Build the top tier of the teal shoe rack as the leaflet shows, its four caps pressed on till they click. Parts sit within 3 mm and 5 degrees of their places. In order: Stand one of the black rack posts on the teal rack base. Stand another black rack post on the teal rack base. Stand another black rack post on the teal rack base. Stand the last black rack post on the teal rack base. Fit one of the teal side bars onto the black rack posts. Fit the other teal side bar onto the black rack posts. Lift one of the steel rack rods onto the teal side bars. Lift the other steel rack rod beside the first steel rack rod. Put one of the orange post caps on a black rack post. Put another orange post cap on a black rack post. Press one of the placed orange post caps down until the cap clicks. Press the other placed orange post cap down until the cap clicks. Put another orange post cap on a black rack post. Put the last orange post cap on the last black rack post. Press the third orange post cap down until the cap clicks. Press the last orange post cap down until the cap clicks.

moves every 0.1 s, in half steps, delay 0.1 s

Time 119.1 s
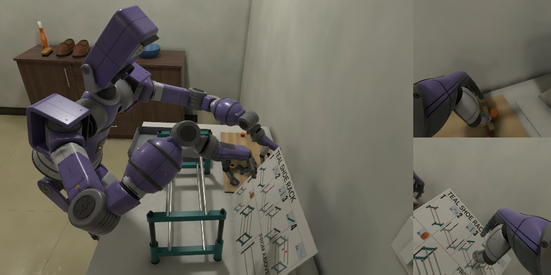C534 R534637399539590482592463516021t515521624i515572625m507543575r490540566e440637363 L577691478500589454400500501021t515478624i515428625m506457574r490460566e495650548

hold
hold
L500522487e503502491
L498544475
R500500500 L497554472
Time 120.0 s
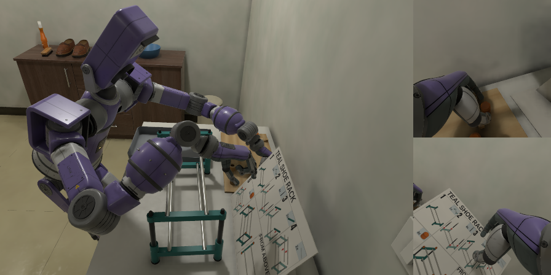C534 R534637398539590482592463516021t515521624i515572625m507543575r490540566e440637363 L577703472500589454400500501017t515475624i516430625m506457574r490460566e495654542

Lt500497500i500504500
Lt499497500i499504500
Lt500497500i500504500
Lt500497500i500505500
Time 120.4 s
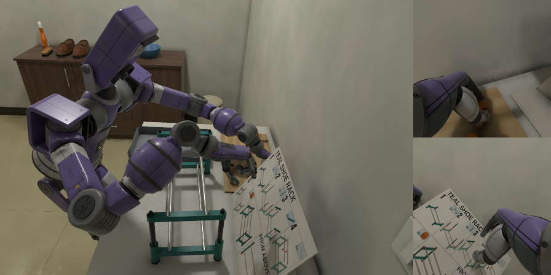C534 R534637398539590482592463516021t515521624i515572625m507543575r490540566e440637363 L577703471500589454400500501011t515472624i515434625m506457574r490460566e495654542

Lt500499500i500503500
R499500498500502500500 L500498500t501495499i501506498m500500498r500500498
R497496484504508499500 L500488500t501490497i502509497m500500497r500500497
R492490469510516497500 L497476499i501508497m500500497r500500497
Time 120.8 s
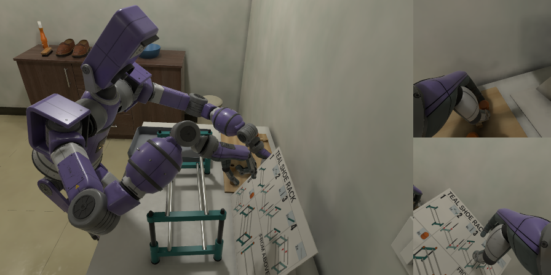C534 R534637398539590482592463515021t515521624i515572625m507543575r490540566e439637363 L577703471500589454400500501010t515471624i515437625m506457573r490460565e495654542

R489484451513526496500 L492460496t501489497i501509497m500500497r500500497
R486480444515532495500 L486452494m500500497r500500497
R486478437517534493500 L472450490500502500500i501510498m500500497r500500497
R486478435517534493500e479490486 L458452486501504502500m500500497r500500497
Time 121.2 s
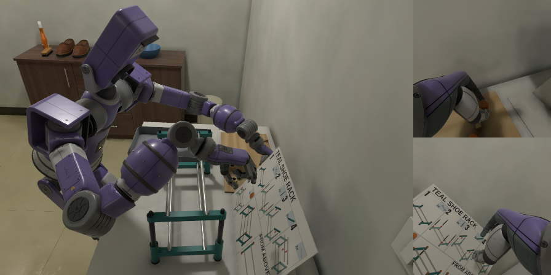C534 R532634390539591483592460498021t515521624i515572625m507543575r490540566e437637361 L576696471500589454400500501009t515470624i515436625m507457570r490460562e495652544

R486478435517534494500 L448454483
R484476436517536494500 L447454479500502500500t501491498m500500497r500499497e497482524
R484478436517536494500 L445456480500502500500
R486480435517534494500 L447456479500504500500m500500497r500499498
